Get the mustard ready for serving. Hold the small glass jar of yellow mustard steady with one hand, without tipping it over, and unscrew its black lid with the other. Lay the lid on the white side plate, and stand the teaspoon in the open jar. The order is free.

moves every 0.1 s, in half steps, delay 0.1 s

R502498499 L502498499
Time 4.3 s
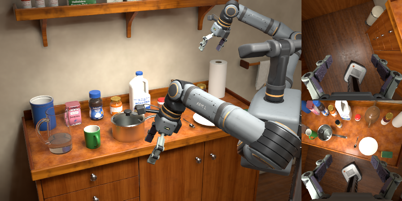C523 R571618673464590524580516558106e661602638 L500649491456590502491494599106e573604425

hold
R502498501499502502500
R501498504497508503500
R499498510496514507500
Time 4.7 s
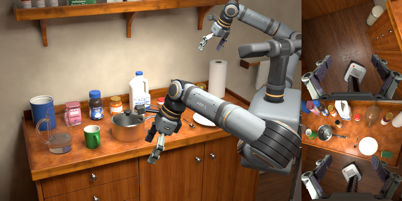C523 R571618673464590524581517556106e661603639 L500649491457590501491494599106e574603425

R498496514493520510500
R498496520492524514500
R499496527489530518500
R497498530486536521500
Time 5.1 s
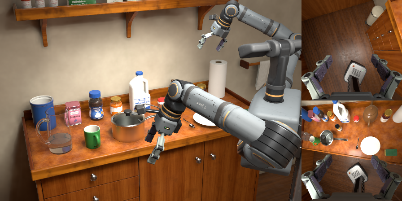C523 R570618677460588525586527543106e661605641 L500649491457590502491494599106e574603425

R496498534483542522500
R493498538480548525500
R492500543477552529500
R490502547472556531500
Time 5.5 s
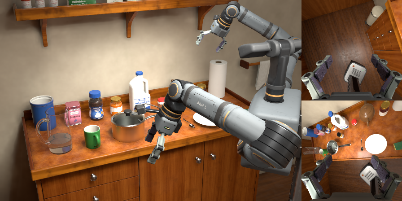C523 R569618684454585526589544514106e660611645 L500649491457590502491494599106e574603425

R491506552468560532500
R490508555465564534500
R488512557460568536500
R485514560457572540500
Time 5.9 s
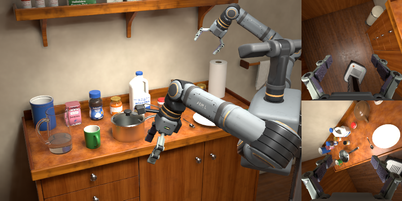C523 R567619694447580527575559470106e658619651 L500649491457590502491494599106e574603425

R484520562453576540500
R482524563448578541500
R480530561444578542500
R476534560440580543500
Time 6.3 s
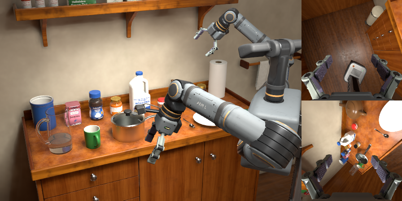C523 R563625707440574529528554420106e653630656 L500649491457590502491494599106e574603425

R473540559438582542500e460562524
R468546559433582543500e459556519
R464552554431582543500e451564519
R460556551429582544500e446562515 L501500496
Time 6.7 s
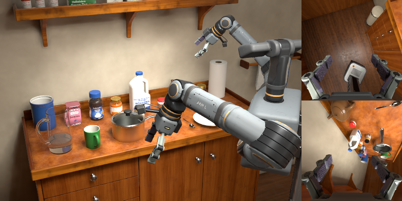C523 R557634717436570530472515405106e645641660 L500649491457590502491494599106e574603425

R456562545426584541500e442564512
R451566540424582540500e440562507
R447570532424582538500e436560504
R441572524424580538500
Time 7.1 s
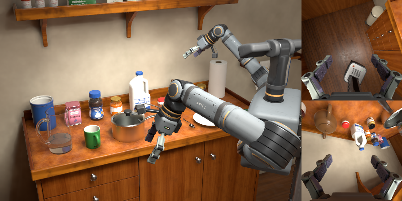C523 R549644724434569530436470430106e634652661 L500649491456590502491494599106e573604425

R439574518425580536500
R435576510423578534500
R432576503424576532500
R428574496427574529500
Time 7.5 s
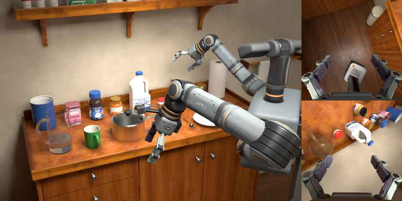C523 R536660727434569529427432497106e622662660 L500649491456590501491494599106e574604425

R426574489430572527500
R426570481433568524500
R426568474433566522500
R428564469438564521500
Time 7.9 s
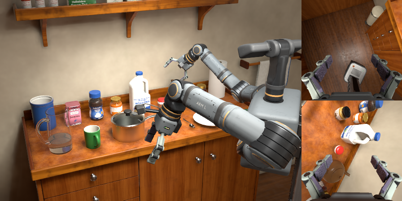C523 R522673724436572526448434554106e610668657 L500649491456590501491494599106e574604425

R427562464441562518500
R431558459443558517500
R433550458448554514500
R436548454450552513500
